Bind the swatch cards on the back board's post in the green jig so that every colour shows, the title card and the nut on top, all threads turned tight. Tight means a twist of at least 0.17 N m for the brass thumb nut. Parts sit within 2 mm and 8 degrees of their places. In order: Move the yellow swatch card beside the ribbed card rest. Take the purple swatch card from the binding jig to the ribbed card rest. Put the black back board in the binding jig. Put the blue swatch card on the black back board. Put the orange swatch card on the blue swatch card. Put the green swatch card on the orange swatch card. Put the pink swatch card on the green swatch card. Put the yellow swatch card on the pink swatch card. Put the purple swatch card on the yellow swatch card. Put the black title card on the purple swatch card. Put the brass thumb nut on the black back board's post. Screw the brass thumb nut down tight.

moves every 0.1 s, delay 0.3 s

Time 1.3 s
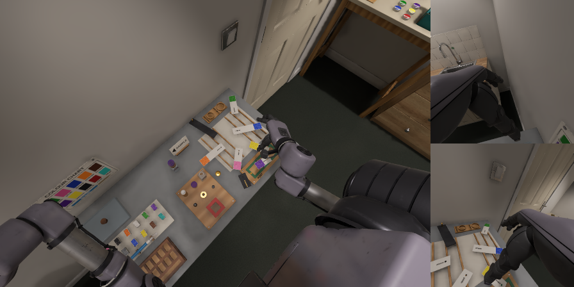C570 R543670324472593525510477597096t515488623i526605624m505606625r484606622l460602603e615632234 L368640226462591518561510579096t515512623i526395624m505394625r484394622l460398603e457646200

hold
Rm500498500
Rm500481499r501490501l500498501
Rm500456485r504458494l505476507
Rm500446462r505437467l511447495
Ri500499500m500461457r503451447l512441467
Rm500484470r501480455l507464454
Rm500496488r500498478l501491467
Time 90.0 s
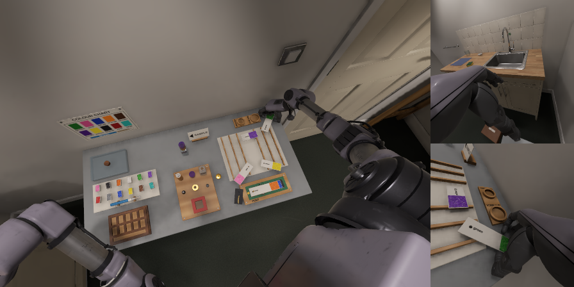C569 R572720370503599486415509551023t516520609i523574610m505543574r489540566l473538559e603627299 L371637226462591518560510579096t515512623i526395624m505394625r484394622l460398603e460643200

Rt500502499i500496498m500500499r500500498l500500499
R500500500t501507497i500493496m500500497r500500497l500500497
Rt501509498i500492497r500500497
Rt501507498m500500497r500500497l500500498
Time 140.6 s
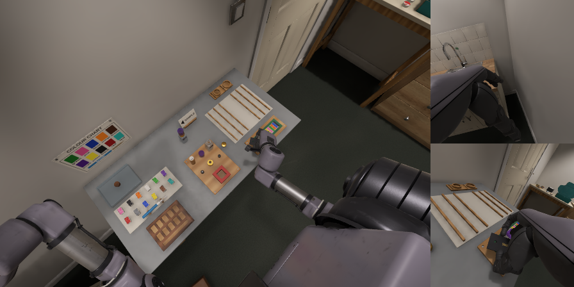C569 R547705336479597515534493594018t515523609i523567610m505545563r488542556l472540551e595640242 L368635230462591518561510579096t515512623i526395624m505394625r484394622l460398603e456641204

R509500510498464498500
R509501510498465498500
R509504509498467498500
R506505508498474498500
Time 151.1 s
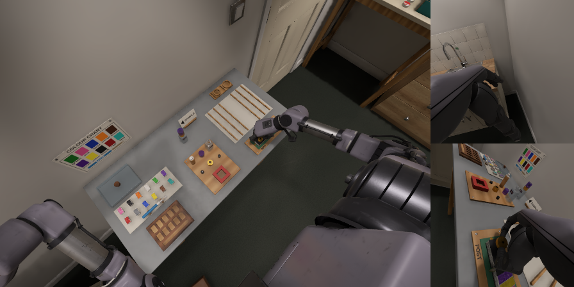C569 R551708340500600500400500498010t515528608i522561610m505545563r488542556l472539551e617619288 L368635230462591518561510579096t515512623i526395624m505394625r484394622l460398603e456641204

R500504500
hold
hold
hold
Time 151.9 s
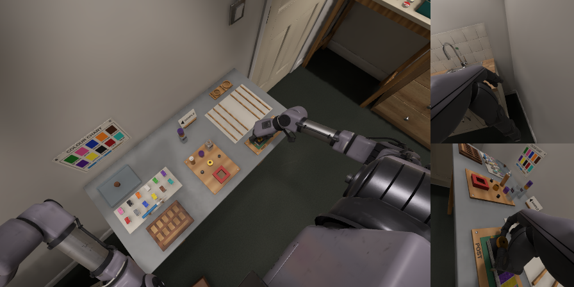C569 R551710341500600500400500498010t515528608i522560609m505545563r488542556l472539551e616621288 L368635230462591518561510579096t515512623i526395624m505394625r484394622l460398603e456641204

R499502500t503511496i499491496m500500499r500501500l500501500
R498502499
R499502498
R500502497
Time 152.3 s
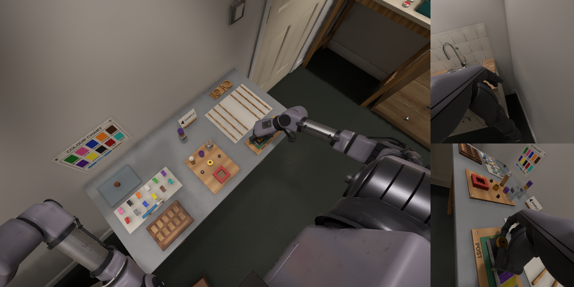C569 R551710341500600500400500498010t515528608i522560609m505545563r488542556l472539551e616620288 L368635230462591518561510579096t515512623i526395624m505394625r484394622l460398603e456641204

R502502499
hold
hold
hold
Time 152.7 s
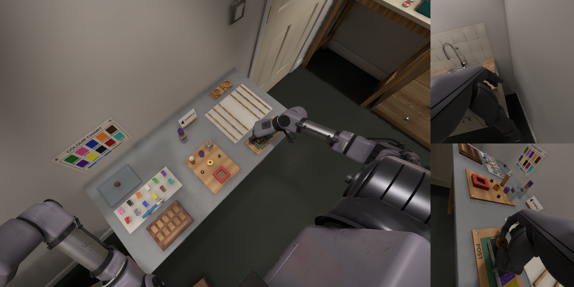C569 R551711340500600500400500498010t515528608i522561610m505545562r488543556l472540551e616621287 L367635230462591518561510579096t515512623i526395624m505394625r484394622l460398603e456641204

R501501501500511499500t503511496i499490495
R502501501500523499500i499489495
R503501500500533500500t503512495
R503501500501540500500
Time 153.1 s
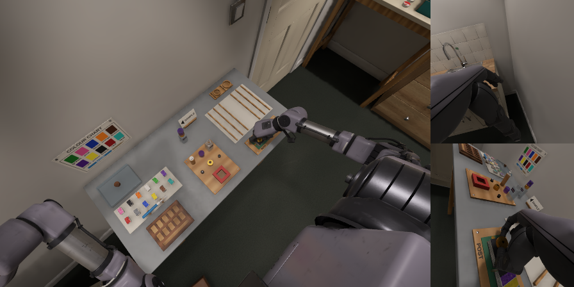C569 R551711340500600500400500498010t515528608i522561610m505545562r488543556l472540551e616621287 L367635230462591518561510579096t515512623i526395624m505394625r484394622l460398603e456641204

R502501500501543500500
R501500500501545500500
R501500500501545500500
R501501499501548500500
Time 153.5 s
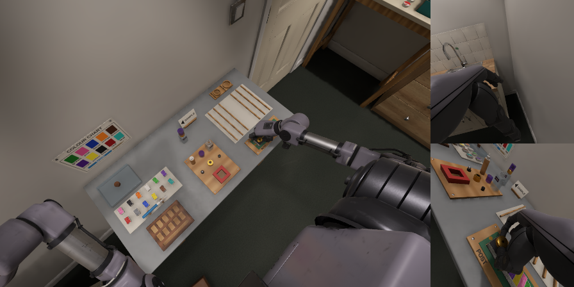C569 R551711341501600499408501538009t516528608i522561610m505545562r488543556l472540551e618623278 L367635230462591518561510579096t515512623i526395624m505394625r484394622l460398603e456641204

R501501499501548500500
R501501500501537500500
R500500500501525499500
R501501500500519499500
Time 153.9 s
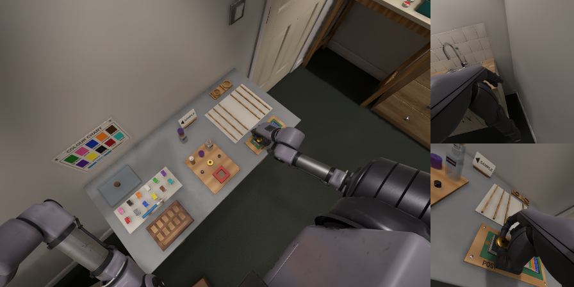C569 R552711341500600499449501586009t515528608i522561610m505545562r488543556l472540551e612631262 L368635230462591518561510579096t515512623i526395624m505394625r484394622l460398603e456641204

R500501500500518499500
R500500500500517500500
R500501500500521500500
R501501500500534500500
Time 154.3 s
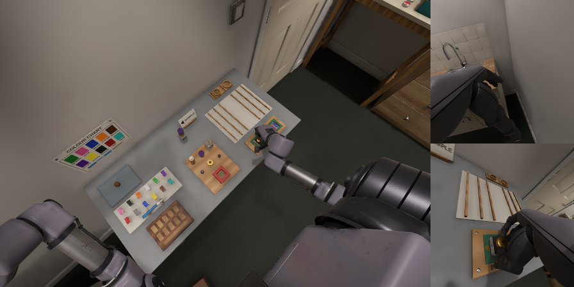C569 R552711340500600500489500599009t515528608i522561610m505545562r488543556l472540551e603637255 L367635230462591518561510579096t515512623i526395624m505394625r484394622l460398603e456641204

R501501499500546499500
R500500499500552499500
R500500499499552499500
R500500500499553500500
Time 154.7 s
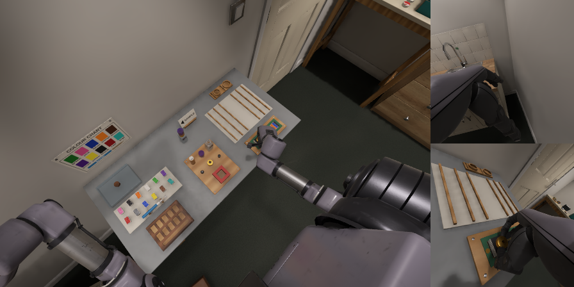C569 R552711340499600500522500597010t515528608i522561610m505545562r488543556l472540551e595641253 L368635230462591518561510579096t515512623i526395624m505394625r484394622l460398603e456641204

R500501500499554500500
R500501500499554499500
R500500500499547499500
R500500501499528499500
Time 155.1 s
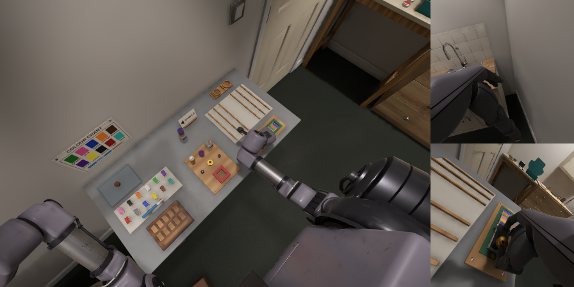C569 R552711339499600500581500558010t515528608i522560610m505545562r488543556l472540551e578647258 L367635230462591518561510579096t515512623i526395624m505394625r484394622l460398603e456641204

hold
R501500501499502500500
hold
hold
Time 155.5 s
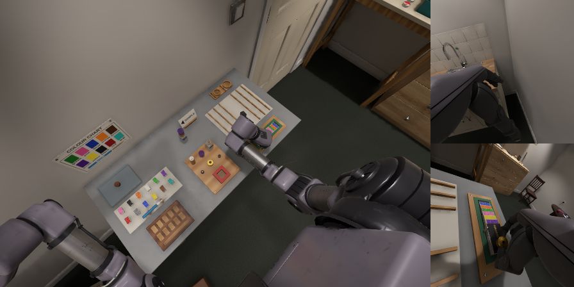C569 R552711339500600501600500501010t514528608i522560610m505545562r488543556l472540551e567648270 L367635230462591518561510579096t515512623i526395624m505394625r484394622l460398603e456641204

R501500501500498500500t503508497i500493496
R501500501500497500500t501502499i500498499
R501501501500497500500t500499500i500501500
R501501501500497500500
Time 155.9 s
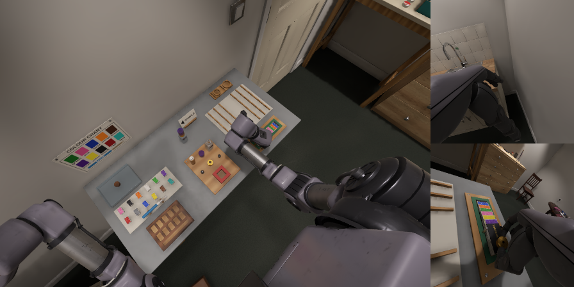C569 R552711339500600500600500499010t514528608i522560610m505545562r488543556l472540551e567648270 L367635230462591518561510579096t515512623i526395624m505394625r484394622l460398603e456641204

R501500500499496501500t500499500
R501500500499495501500t500499500i500501500
R501499501500490500500t500496500i500503500
R501498501500482500500t501493501i501508500m500499504r500499504l500499503
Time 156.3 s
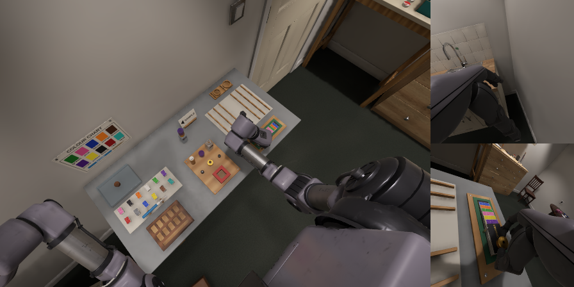C569 R552711339501600501600499502011t514527608i522562610m505545562r488543556l472540551e567648269 L367635230462591518561510579096t515512623i526395624m505394625r484394622l460398603e456641204

R501497501500466500500t502494500m500498507r500499505l500499504
R502497501500450500500t501499500i500504500m500499509r500499505l500499504
R502498500500442500500t500503500r500499505l500499504
R501499501501439500500m500500504r500499504l500499504
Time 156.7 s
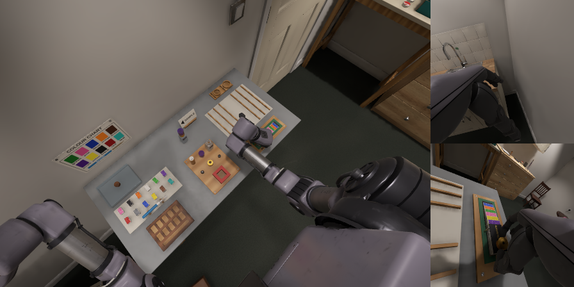C569 R552710339500600500599500517018t514522608i523566610m505545563r488542557l472540552e569648267 L367635230462591518561510579096t515512623i526395624m505394625r484394622l460398603e456641204

R500500502501439501500m500500503r500499504l500499503
R499500502500440501500
R499499502500439501500
R499499502500439501500
